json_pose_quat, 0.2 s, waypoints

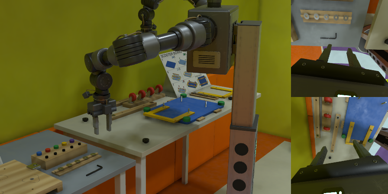R 458 -264 335, 0 0 -100, -100 -4 0, 83. L 410 461 141, 0 0 -100, -53 -85 0, 49. Base. Camera -247 1898 727, 30 -91 -28, -95 -31 0
{"right": {"position": [0.458, -0.264, 0.335], "rotation": [0.001, 0.719, -0.695, 0.002], "gripper": 0.083}, "left": {"position": [0.410, 0.461, 0.141], "rotation": [0.002, 0.962, -0.273, 0.001], "gripper": 0.049}, "base": [0.000, 0.000, 0.000]}

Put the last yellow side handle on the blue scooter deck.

{"right": {"position": [0.440, -0.292, 0.312], "rotation": [0.001, 0.695, -0.719, 0.002], "gripper": 0.056}, "left": {"position": [0.410, 0.460, 0.142], "rotation": [0.001, 0.962, -0.273, 0.001]}}
